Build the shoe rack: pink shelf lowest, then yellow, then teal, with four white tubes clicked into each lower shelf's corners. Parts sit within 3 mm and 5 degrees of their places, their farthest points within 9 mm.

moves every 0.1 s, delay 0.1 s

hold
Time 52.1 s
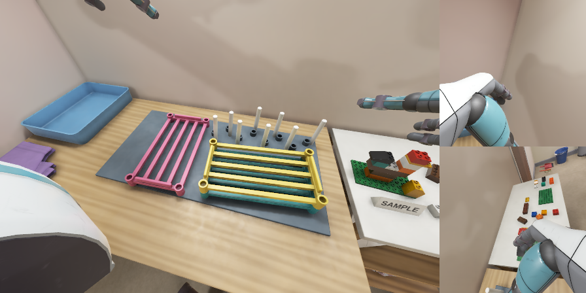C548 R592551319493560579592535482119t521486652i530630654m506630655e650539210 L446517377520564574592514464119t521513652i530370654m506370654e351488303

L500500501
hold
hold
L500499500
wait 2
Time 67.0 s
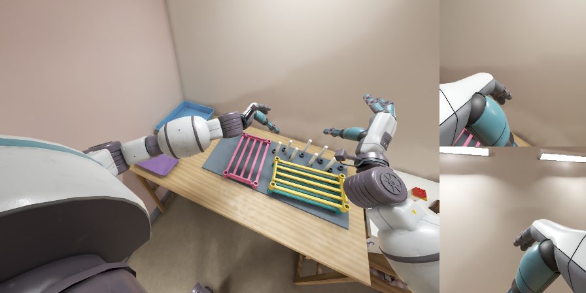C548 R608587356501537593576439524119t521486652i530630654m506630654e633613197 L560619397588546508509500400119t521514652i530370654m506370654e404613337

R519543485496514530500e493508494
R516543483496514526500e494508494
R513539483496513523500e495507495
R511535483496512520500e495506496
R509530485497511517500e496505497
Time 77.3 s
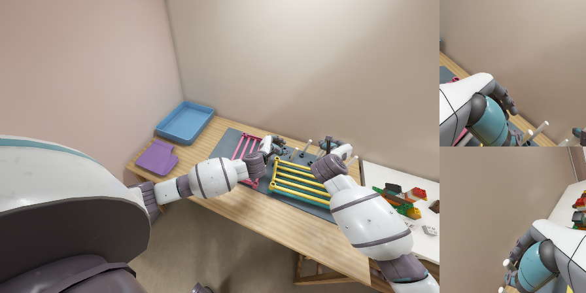C548 R625638380503548587600500497008t522543653i530571654m506572654e619624222 L583652383589542518520500402030t521467653i530417654m506417654e433643313

L529516506e530504500
L528515506e529503500
L522514504
L516513503t500499500i500501500m500501500
L510513502t500496500i500504500m500505500
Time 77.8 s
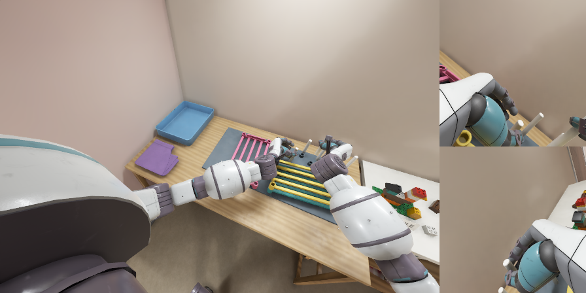C548 R625639380503548588600500497008t522543653i530571654m506572654e619624222 L595659386589542518520500402030t521467653i530417654m506417654e444644313

L508511501t500496500i500504500
L503508501t500496500i500504500m500505500
L501503500t500496500i500504500m500505500
Lt500496500i500504500m500505500
Lt500496500i500505500m500505500
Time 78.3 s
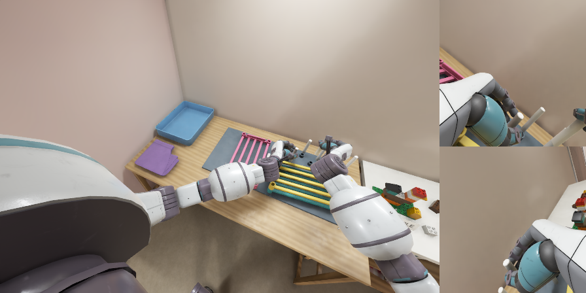C548 R625639380502548588600500497008t522543653i530571654m506572654e619624222 L598663387589542518520500402019t521462653i530422654m506423654e448645311

Lt500496500i500505500m500505500
Lt500496500i500505500m500505500
Lt500498499i500501499m500500499
Rt504525491 Lt501492497i500504498m500501498
Lt501487496i500506497m500502498
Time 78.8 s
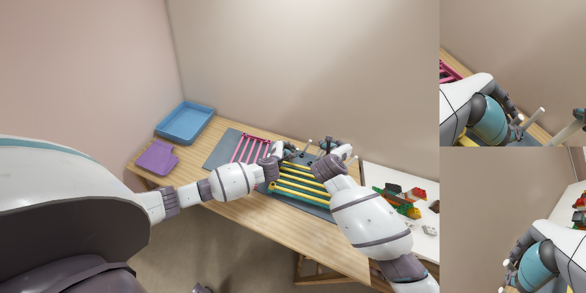C548 R625639380502548588600500497008t522543653i530571654m506572654e619624222 L598663386589542519520500402011t521460654i530427655m506428655e448645311

R498500501 L500494500t502482494i499511496m500506498
R496501504t503523492i500484494m500492497e500498504 L500484500t502480493i499513495
R491502508500499500500 L499471500500499500500m501507497e497494510
R487502512500498500500t503522492i499485494 L496459499500496500500e498494510
R482505516499497500500 L485455497500494500500e493497506
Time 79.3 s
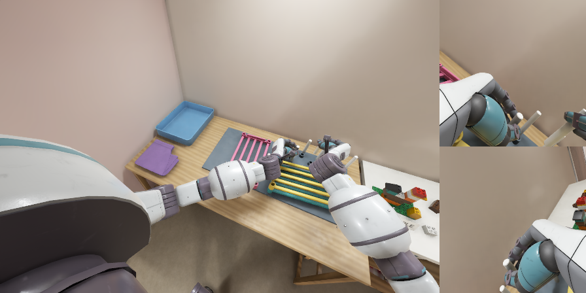C548 R623639382502548588600500498008t522543653i531571654m506572654e618624225 L598655386589542520521500402009t521457652i530428654m506429654e447644314

R479504519500497500500 L471458493500493500500e482499500
R477505520500497500500t503521493m500493497 L457469490499491501500e473503492
R475504521500497500500i500486495 L449478487499488501500e471507482
R476505522500496500500 L444490486500487501500e469509476
R476505522500496500500 L443497486500488500500e465507474
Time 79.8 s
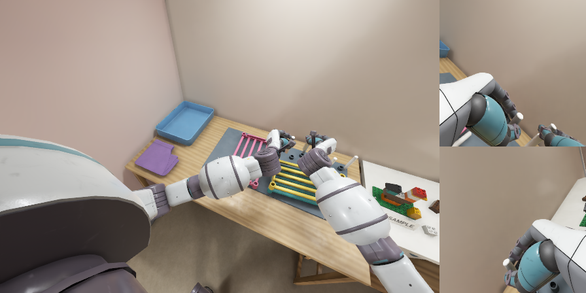C548 R612642392497549587600500503008t522543653i530571655m506572654e612625234 L579639382584544533537499407009t521457652i530428654m506429654e435646309

R477505522500497500500 L443501487500489500500e462504475
R476504522500497500500 L443502487500490500500e460501475
R475506522499497500500 L442504487500491501500e459499475
R476506521499497500500 L442505488500491501500e457497475
R476505522500496500500 L442505487500491500500e458495475
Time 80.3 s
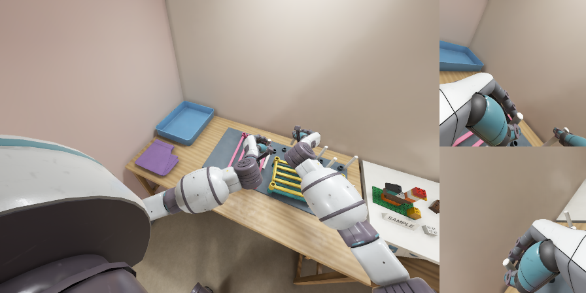C548 R601644402492549587600500509008t523543653i531571655m506572654e607625243 L553639377577544546551500414009t522457652i530428654m506429654e419646299

R477504522500496500500 L443504487500490500500e459493474
R477505522500497500500 L442505487500489501500e463493472
R476504522500497500500 L443505487500486501500e469495469
R478506519500497500500 L444509487500487501500e469493469
R482504517500497500500 L445512488500490501500e463487472
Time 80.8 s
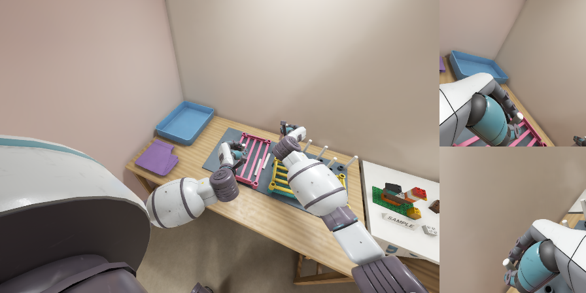C548 R587647414486549586599500515008t523543653i531571655m506572654e598624255 L521642371566545560568500426009t521457652i530428654m506429654e396642283

R486502513 L454515490500494501500e464485478
R490503509 L469518494500496500500e476489483
R494502505500499500500 L485514497
R499500502 L495507499500498500500
hold
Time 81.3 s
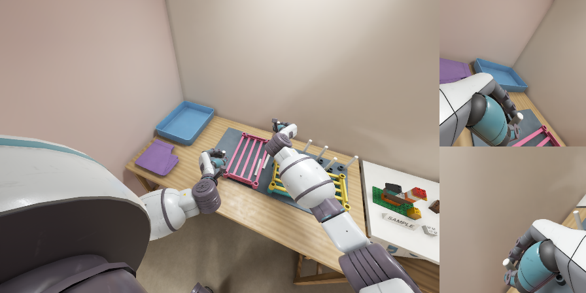C548 R582648420484549586598500518008t523543653i531571655m506572654e595623259 L504648367561545565573500432009t521457652i530428654m506429654e386638275

hold
hold
R495504499500500499500 L503505497
R491509498 L507509493
R490514497 L509512490
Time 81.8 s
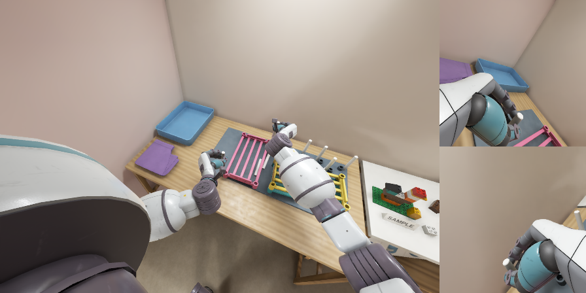C548 R582649420484549586598500518008t523543653i531571655m506572654e594624259 L505649367560545566574500433009t522457652i530428654m506429654e386638275

R492512498 L509512491e507505495
R495510499 L506511494e504503498
R497510499 L502510498
R499510499 L500510500499500501500
R499508500t501520493i498485494 L500508500
